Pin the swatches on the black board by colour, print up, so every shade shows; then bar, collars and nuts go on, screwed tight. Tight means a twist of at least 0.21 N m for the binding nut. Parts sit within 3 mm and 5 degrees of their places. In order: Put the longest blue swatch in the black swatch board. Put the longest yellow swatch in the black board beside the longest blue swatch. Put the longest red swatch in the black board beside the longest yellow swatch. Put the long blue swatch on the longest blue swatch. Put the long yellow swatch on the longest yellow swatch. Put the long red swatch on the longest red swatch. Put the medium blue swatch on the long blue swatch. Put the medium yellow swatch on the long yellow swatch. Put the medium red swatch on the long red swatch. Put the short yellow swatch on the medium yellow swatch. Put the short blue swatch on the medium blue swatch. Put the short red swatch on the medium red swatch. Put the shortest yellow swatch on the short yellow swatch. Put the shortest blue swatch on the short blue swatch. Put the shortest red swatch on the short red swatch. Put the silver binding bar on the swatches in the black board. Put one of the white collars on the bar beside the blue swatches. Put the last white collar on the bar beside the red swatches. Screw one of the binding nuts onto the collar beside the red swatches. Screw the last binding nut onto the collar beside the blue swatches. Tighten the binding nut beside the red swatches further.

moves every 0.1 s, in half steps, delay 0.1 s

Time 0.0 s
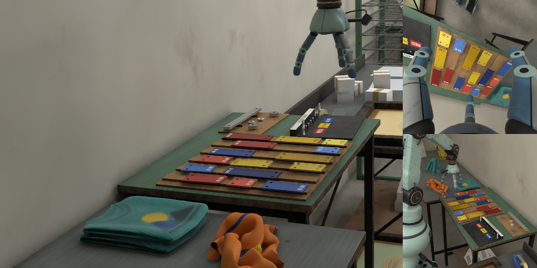C516 R572584660499600500445500417142t500418647i571541647m429541647e646477667

hold
R500504500
R502516500e500516500
R502530498e502532502
R504540498e502544502
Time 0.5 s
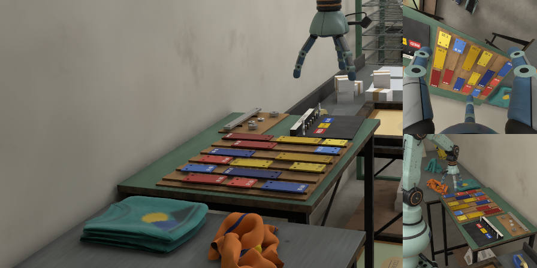C516 R572587660500600500445500417142t500418647i571541647m429541647e646478667

R502544498500500500500e500546502
R498546502e498546502
R496544502e500544502
R498538500e502542502
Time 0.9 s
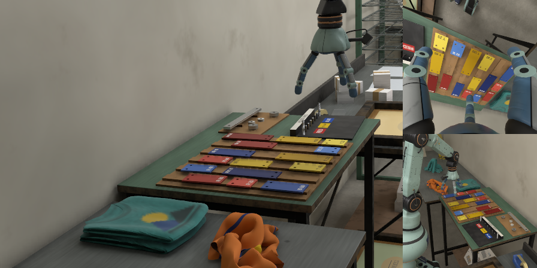C516 R572597660500600500445500417142t500418647i571541647m429541647e646488667

R500540500e500542502
R500540500e500540502
R498540500e500538502
R498540500e500538502
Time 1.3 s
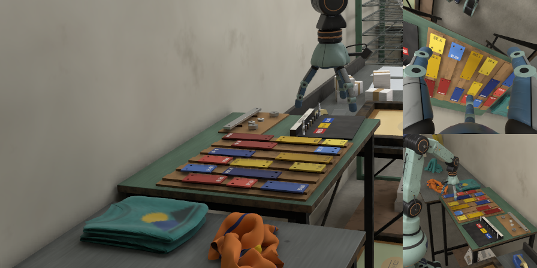C516 R572606660500600500445500417142t500418647i571541647m429541647e646498668

R500538500e500538502
R500538500e500538502
R500538502e500538504
R500540502e500540504
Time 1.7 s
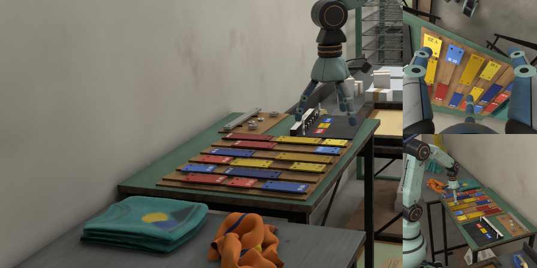C516 R572615660500600500445500417142t500418647i571541647m429541647e645506668

R500536500e502540506
R500526500e506538506
R500512500e506522504
hold
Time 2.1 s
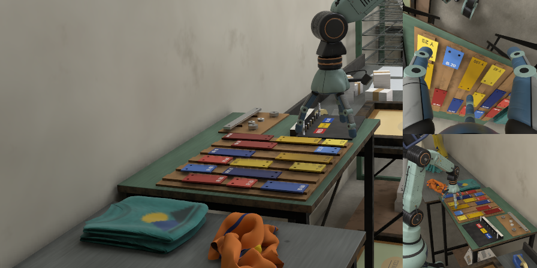C516 R572622660500600500445500417142t500418647i571541647m429541647e646515669

hold
hold
hold
hold
B500502502
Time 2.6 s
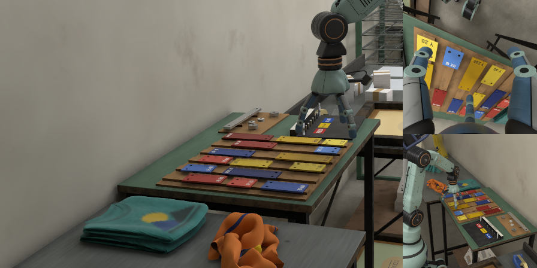C516 R572622660500600500445500417142t500418647i571541647m429541647e646516669

B500508505
B501517510
B501524515
B501529519
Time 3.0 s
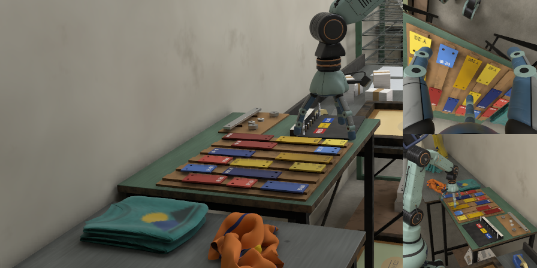C516 R569622654499600500447499415142t500418647i571541647m429541647e644516666

B501530519
B501529518
B501526517
B501521514
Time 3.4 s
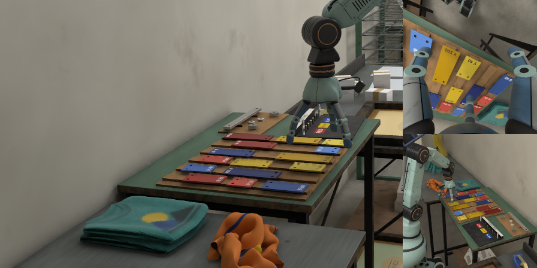C516 R562622638500600500452500412142t500418647i571541647m429541647e637516655

B501513509
B500505504
hold
hold
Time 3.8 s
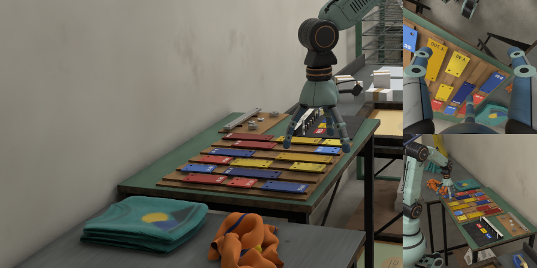C516 R560622632500600500454500411142t500418647i571541647m429541647e633516649

hold
hold
R498500500500508500500t500505500i495497500m505497500
R492500500500518500500t500512500i490494500m510494500
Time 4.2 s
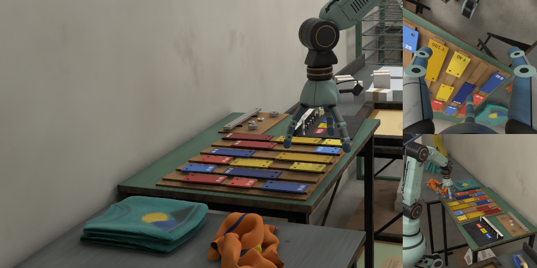C516 R560622632500600500453500412142t500418647i571541647m429541647e634516649

R480500503500544500500t500511500i490494500m510494500
R470500506500572500500t500509499i491495499m509495499
R462502506500594500500t500506500i491495500m509495500
R456502507502606500500t500505500i490495500m510495500
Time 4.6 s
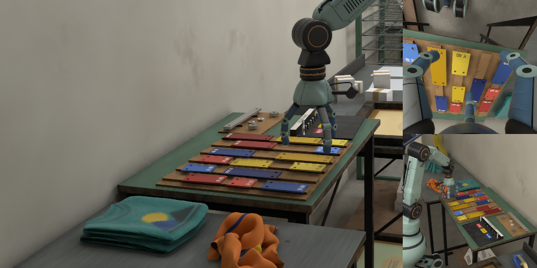C516 R555622633500600500421500438118t500432647i558533647m442533647e630516649

R454500507502610500500t500506500i490494500m510494500
R454500507500612500500t500507500i490494500m510494500
R454500509500612502500t500508500i491494500m509494500
R454502509502612502500t500508500i496498500m504498500
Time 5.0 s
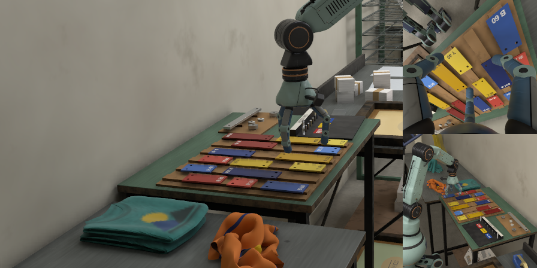C516 R545622634500600500402500518094t500440647i546526647m454526647e622519648

R456502507502610500500t500508500i496498500m504498500
R454500507500612500500t500509500
R454500509500612502500t500501500i494497499m506497499
R454502509502612502500t500512499i481489496m519489496
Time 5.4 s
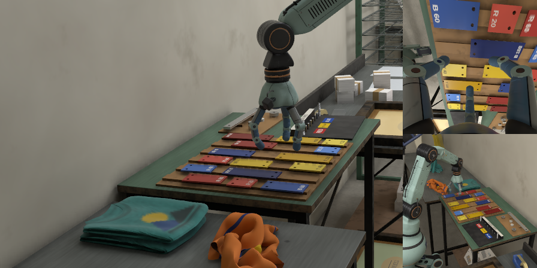C516 R535622636501600500448500586080t500451647i541524647m459524647e614522647

R456508507502610502500t500505499i494497499m506497499
R458516506500602502500t500501500i506503501m494503501
R468526506500582502500
R478536503500558500500
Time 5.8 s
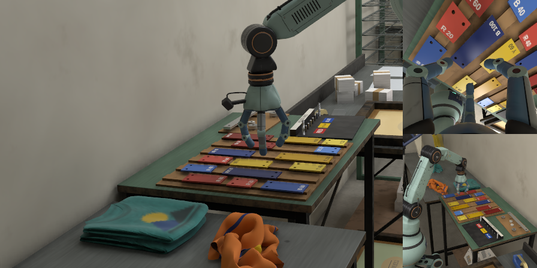C516 R526624638500600500525500597069t500455646i536521646m464521646e606527646

R488534501500530500500
R496526500500510502500
R500516500
R500504500500500500500
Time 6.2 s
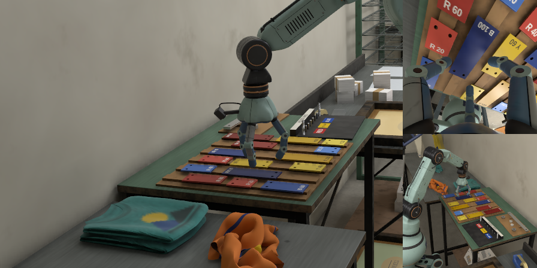C516 R524631638500600500544500590077t500453647i540523647m460523647e601530646

R500500500
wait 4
R500502500
R502508500
R502512502502500502500
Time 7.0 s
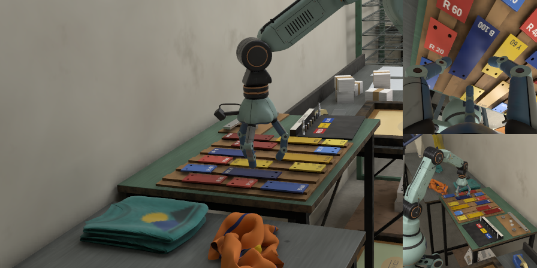C516 R524631638500600500544500590077t500453647i540523647m460523647e601530646

R502512502
R502510500
R502510500
R500512500
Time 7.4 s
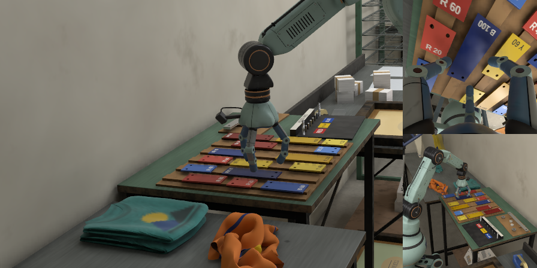C516 R524634638499600501544500590077t500453647i540523647m460523647e600530646

R500512500
R500512500
R500510500
R500510500
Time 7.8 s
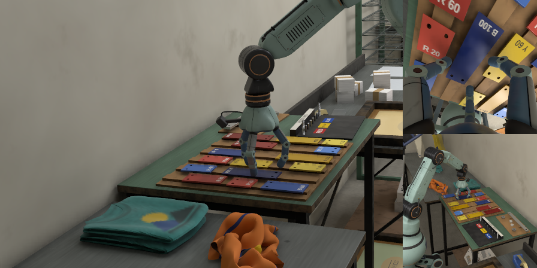C516 R524636638499600501544500590077t500453647i540523647m460523647e599531646

R500512500
R500512500
R500512500
R500512500
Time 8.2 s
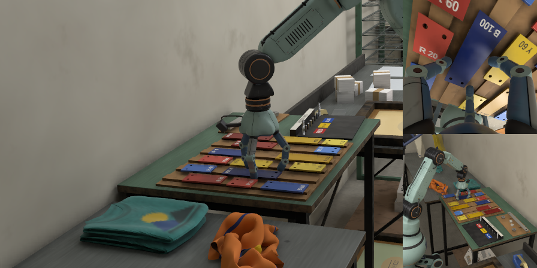C516 R524639638499600501544500590077t500453647i540523647m460523647e598532646

R500508500
R500500500
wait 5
Rt500502500i498499500m502499500
Rt500505500i496498500m504498500
R500500502t500505500i496498500
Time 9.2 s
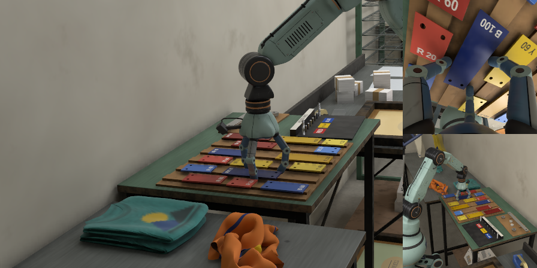C516 R524640638499600501544500590077t500454647i540523647m459523647e598532646

Rt500505500i496498500m504498500
Rt500502500m502499500
Rt500504499i494497499m506497499
hold
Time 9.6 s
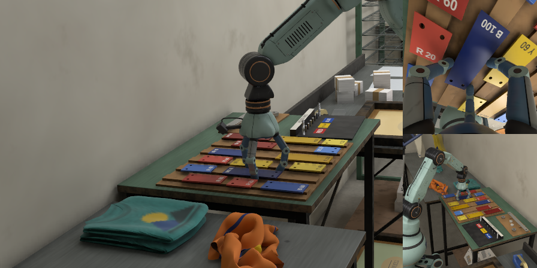C516 R524640639499600501544500590069t500458647i536522647m463522647e598532646

Rt500506499i495496499m506496499
Rt500507499i497495499m503496499
hold
Rt500506499
hold
